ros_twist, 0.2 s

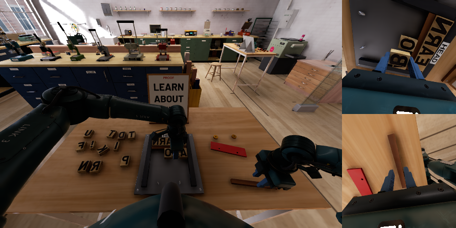R 289 -342 53, 0 0 -100, -99 12 0, 27. L 403 -19 72, 0 0 -100, 100 5 0, 48. Base. Head 0 40. Camera 114 0 534, 77 0 -64, 0 -100 0

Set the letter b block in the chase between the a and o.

right_twist: {linear: {x: 0.000, y: 0.000, z: 0.000}, angular: {x: 0.00, y: 0.00, z: 0.00}}
right_gripper: {position: 0.027}
left_twist: {linear: {x: 0.003, y: -0.021, z: -0.028}, angular: {x: 0.02, y: 0.01, z: -0.17}}
left_gripper: {position: 0.042}
cmd_vel: {linear: {x: 0.000, y: 0.000}, angular: {z: 0.00}}
head: {pan: 0.00, tilt: 0.00}
